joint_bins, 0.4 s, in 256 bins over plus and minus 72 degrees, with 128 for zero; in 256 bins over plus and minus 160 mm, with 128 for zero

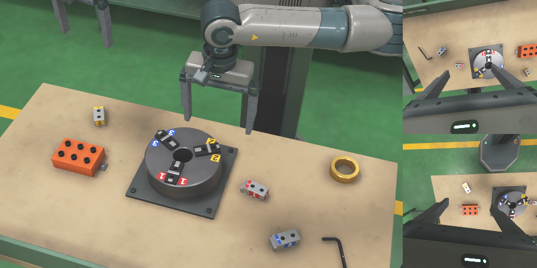R joints -6 121 17 118 -58 83 -136, 430 -442 330, 1 0 -100, 18 98 1, 128. L joints 111 9 -91 77 110 -97 69, 624 -27 329, 0 0 -100, 0 -100 0, 128. Torso joints 728. Base. Camera 1361 171 1137, -63 -20 -75, -30 95 -1

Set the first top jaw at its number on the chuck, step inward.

142 123 112 129 123 129 150 255 128 128 128 128 128 128 128 255 128 128 128 128
